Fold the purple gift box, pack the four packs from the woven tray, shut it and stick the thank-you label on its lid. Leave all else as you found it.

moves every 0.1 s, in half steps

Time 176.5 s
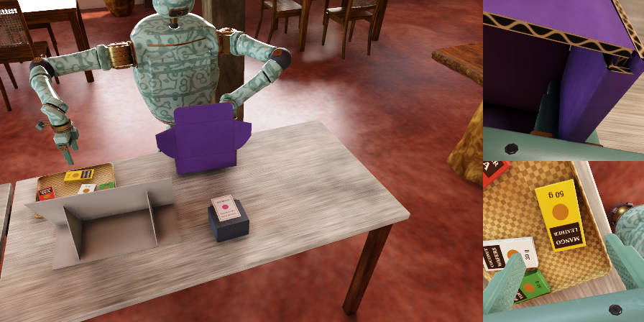C539 R331729539501600500485500599085e295665602 L490747567509593464597500523009e539658616

hold
hold
hold
L460500504500496500500
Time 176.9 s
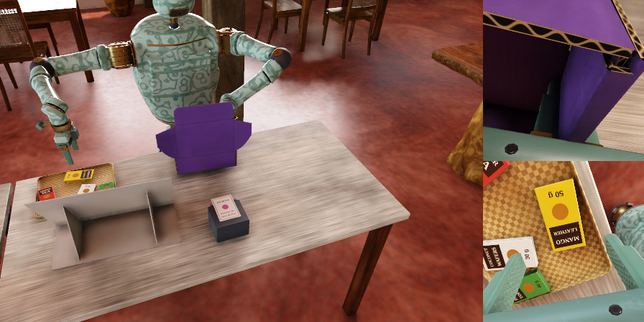C539 R331729539501600500485500599085e295665602 L490747567509593464597500524009e539658616

R502502501 L420502505500492500500
R500506500 L401504504500490500500
L401504504499490502500
R503502504 L404504506499492502500
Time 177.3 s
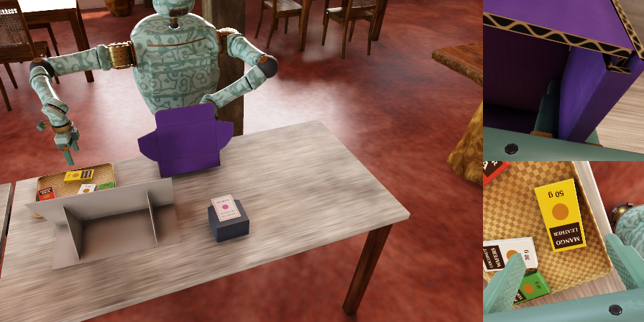C539 R331730539501600500485500599085e295665602 L469748568512593465595500532009e525661604

R503502504 L411504505499492502500e413508454
R502504501 L444512504e443510472
L478520502e480518491
R504502502 L499518502e499518502
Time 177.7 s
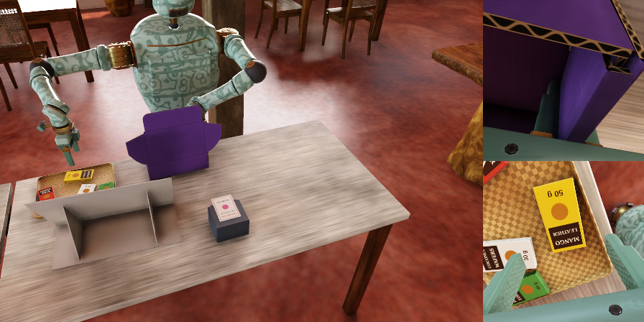C539 R331731539501600500485500599085e295665602 L459752569513593465594500534009e513664597

R504502502 L502510501500500500515e504510502
R501504503 L501504503e500506500
R500504500 L499500502500500500514
R502502501 L502494501
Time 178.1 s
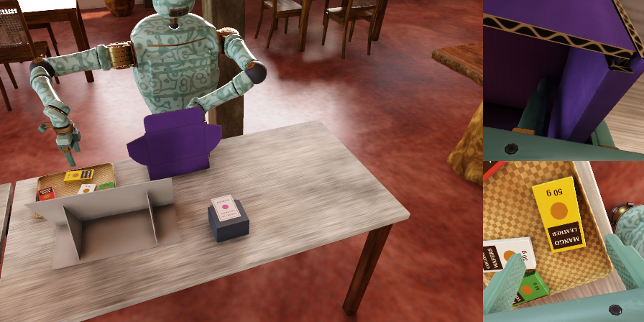C539 R332732539501600500485500599085e296665601 L459752569513593466594500534028e513665597

R502502501 L501480503
R502502501500498500500 L497452514
R502502501 L491426525
R502502501 L488412532
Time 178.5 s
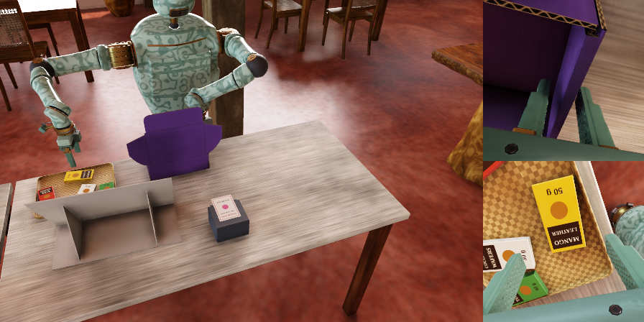C539 R332733539501600500484500599085e296665601 L457741572513593465594500534028e514657598

R504502502 L494412533
R501504503 L523426533
R501504503 L557448530
R504502502 L579476526
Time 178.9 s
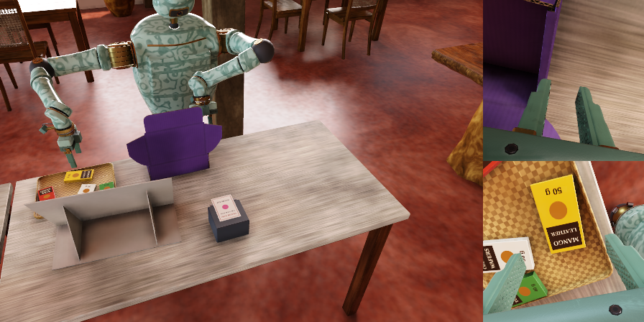C539 R332734539501600500484500599085e296665601 L464727579512593465594500534028e520644602

R504502502 L589504525
R502502501 L590528523
R500502500 L579540522
L547528514
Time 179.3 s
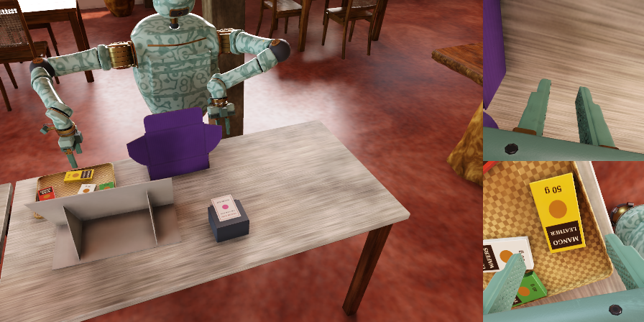C539 R333734539501600500484500599085e296665601 L482733583512593465594500534028e537648614

L515510506
R500500500
hold
hold
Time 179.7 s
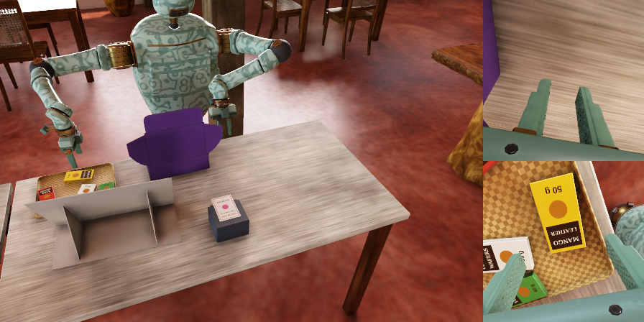C539 R333734539501600500484500599085e296665600 L483733584513593465594500534028e538650616

hold
hold
R501498503
hold
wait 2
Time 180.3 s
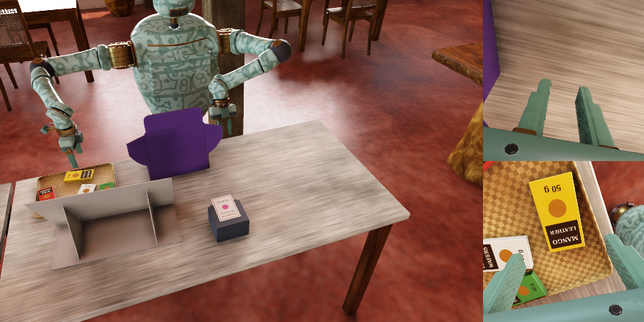C539 R333734539501600500484500599085e296665601 L483733584513593465594500534028e538650616

R522540498502500501485
R539576496
R530582495
R510566498
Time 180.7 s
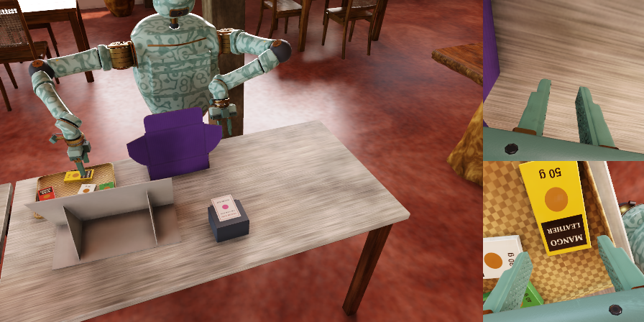C539 R338747539500600501484499599070e299663592 L483734583513593465594500534028e538650615

R499548502
R499534502
R502522501
R500512500497502501481
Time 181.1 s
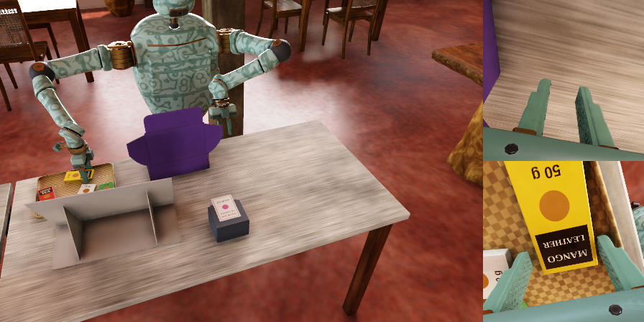C539 R338755539500600501483499599070e301663589 L483733584513593465594500534028e538650615

R499504502
R499500502500500500500
hold
R500496500
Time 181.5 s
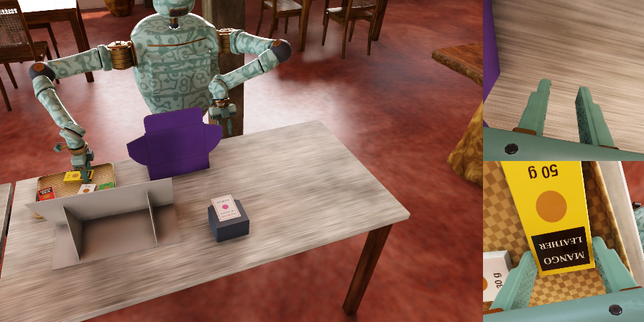C539 R338756539500600500484500599057e301664589 L483733584513593465594500534028e538650615

R500476500500500500492
R507456504
R541450524500498500500
R580450542500496500500
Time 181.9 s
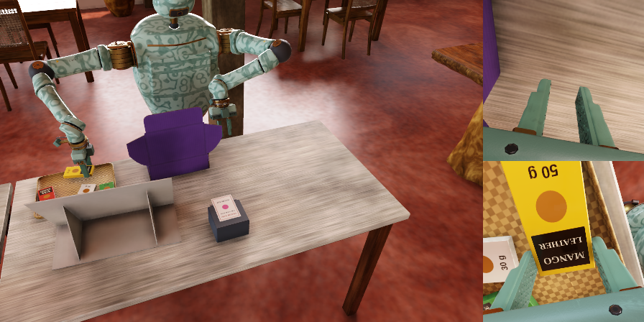C539 R342748541500600500484500599057e299663592 L483733584513593465594500534028e538650615

R597454552500494500500
R600456555502494501500
R600456555503494499500
R602456554503494499500
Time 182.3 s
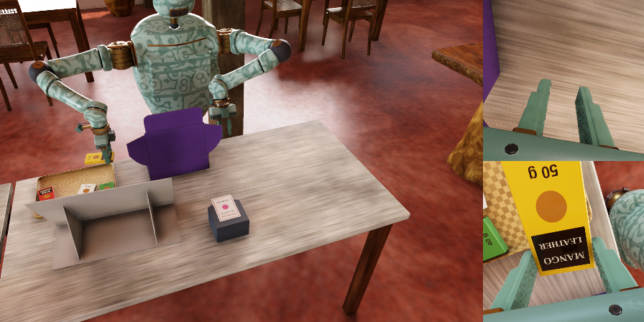C539 R360740550499600499480500598057e303662585 L483733584513593465594500534028e538650615

R604460551503494499500
R608464548500494500500
R608470544500494500500
R612476541503492499500
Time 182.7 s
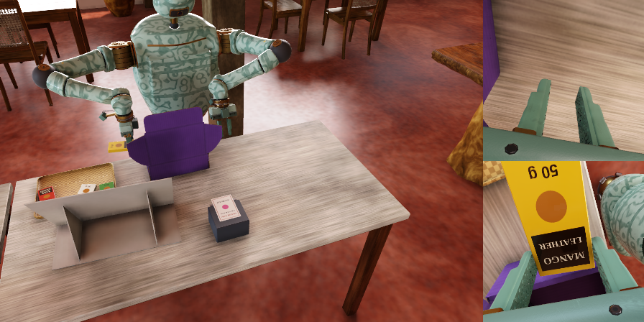C539 R386731561499600499476501597057e316657569 L483733584513593465594500534028e538650615

R616484537503492499500
R617490531501494498500
R618498524501494498500
R621504519501494498500
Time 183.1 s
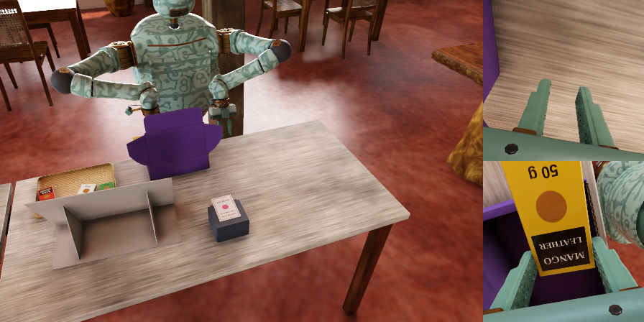C539 R408729566500600500471500596057e343653553 L483733584513593465594500534028e538650615

R622506517501494498500
R620508516501494498500
R620508516498494499500
R614508515498494499500
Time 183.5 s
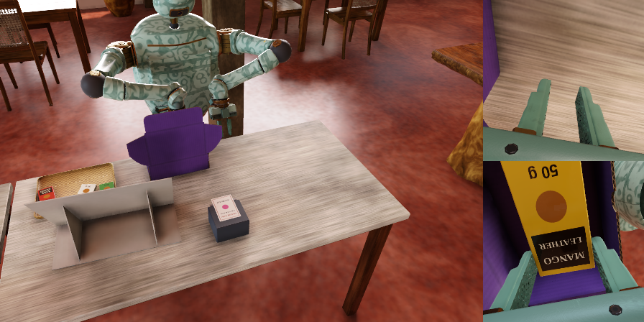C539 R437731570499600500467500594057e371654548 L483733584513593465594500534028e538650615

R573504512
R527500505
hold
R500500500501500498500
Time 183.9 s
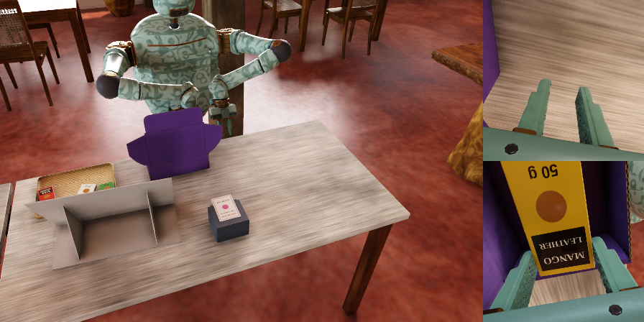C539 R446731571500600500465500594057e381655549 L483733584513593465594500534028e538650615

hold
R500500500
R500506500
R500542500
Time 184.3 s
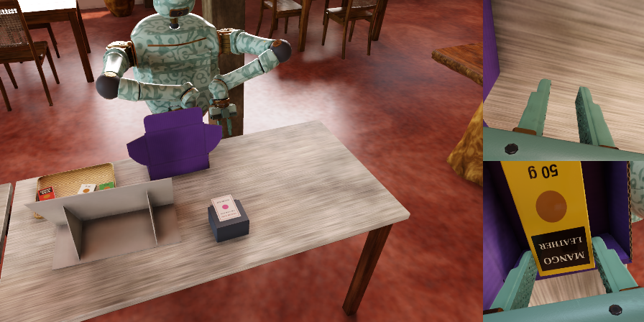C539 R446732571500600500465500594057e380656549 L483733584513593465594500534028e538650616

R503582499500502500500
R504598500
R503590499
R500566500
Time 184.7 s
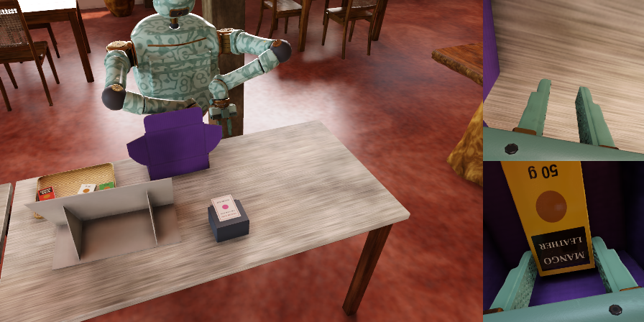C539 R447751571500600501466499594057e383669549 L483733583513593465594500534028e538650615

R499536502498500499511
R499514502
R500504500
hold
